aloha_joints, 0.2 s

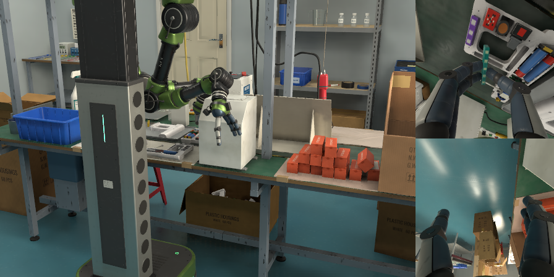R joints 92 -28 144 -42 -99 -91, -4 -462 939, -4 -30 -95, 99 -14 0, 126, tips 0 -75 146, 12 74 147, -12 74 147. L joints -45 29 62 -17 -113 -24, 496 -152 815, 20 -17 -96, -34 91 -23, 3, tips 0 10 145, 12 -10 146, -12 -11 146. Torso joints 644. Base. Camera -1633 -1087 1468, 88 38 -29, 40 -92 -1
[-0.792, 0.512, 1.080, -0.303, -1.969, -0.426, 0.03, 0.000, 0.010, 0.145, 0.012, -0.010, 0.146, -0.012, -0.011, 0.146, 1.610, -0.491, 2.509, -0.732, -1.732, -1.589, 1.00, 0.000, -0.075, 0.146, 0.012, 0.074, 0.147, -0.012, 0.074, 0.147, 0.644, 0.000, 0.000, 0.000]

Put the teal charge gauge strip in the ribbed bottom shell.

[-0.820, 0.625, 0.874, -0.430, -1.973, -0.606, 0.00, 0.000, 0.003, 0.142, 0.012, -0.002, 0.143, -0.012, -0.002, 0.143, 1.610, -0.491, 2.509, -0.732, -1.732, -1.589, 1.00, 0.000, -0.075, 0.146, 0.012, 0.074, 0.147, -0.012, 0.074, 0.147, 0.644, 0.000, 0.000, 0.000]
